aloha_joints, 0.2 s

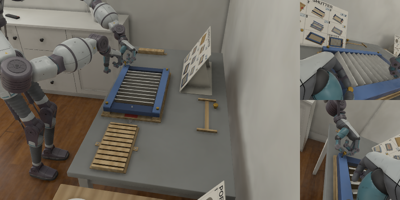R joints 67 38 -77 107 60 -54 5, 602 24 923, 0 -1 -100, 47 88 -1, 29, tips 24 24 134, 24 93 136, 9 55 93. L joints 61 62 -84 96 -40 15 162, 628 198 877, -12 -77 -63, -99 16 -1, 1, tips 24 -42 134, 27 -71 136, 9 -56 79. Torso joints 555. Base. Camera 1044 -1325 1736, -13 80 -59, 99 17 0
[1.061, 1.078, -1.473, 1.675, -0.692, 0.254, 2.835, 0.01, 0.024, -0.042, 0.134, 0.027, -0.071, 0.136, 0.009, -0.056, 0.079, 1.178, 0.660, -1.338, 1.865, 1.056, -0.936, 0.092, 0.25, 0.024, 0.024, 0.134, 0.024, 0.093, 0.136, 0.009, 0.055, 0.093, 0.555, 0.000, 0.000, 0.000]

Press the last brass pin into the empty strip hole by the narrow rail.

[1.068, 1.076, -1.491, 1.670, -0.638, 0.247, 2.784, 0.00, 0.025, -0.048, 0.132, 0.028, -0.065, 0.133, 0.009, -0.056, 0.079, 1.177, 0.659, -1.338, 1.864, 1.056, -0.936, 0.092, 0.25, 0.024, 0.024, 0.134, 0.025, 0.094, 0.135, 0.009, 0.054, 0.092, 0.556, 0.000, 0.000, 0.000]
